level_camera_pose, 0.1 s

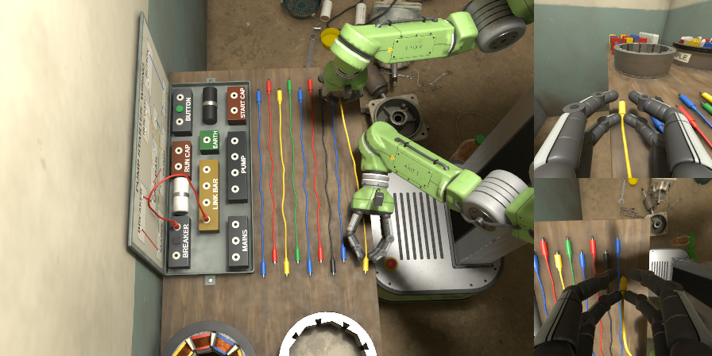R 148 1193 634, -1 99 15, 100 0 3, 12, tips 18 -14 147, 18 14 147, -18 8 147, -18 -9 147. L 199 1248 258, -13 28 -95, -99 1 13, 13, tips 18 15 147, 18 -14 147, -18 -9 146, -18 8 146. Base. Camera 1274, -2 94 33, 100 2 0
R537798409499599515600500503012t500500500i500500500m500500500r500500500 L550812314487528405401501513013t500500500i500500500m500500500r500500500 B500500500

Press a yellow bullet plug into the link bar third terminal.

R537798408499599515600500503013i500501500m502493497r493508497 L550812314488528405401501513013i500500499m498509497r498492497
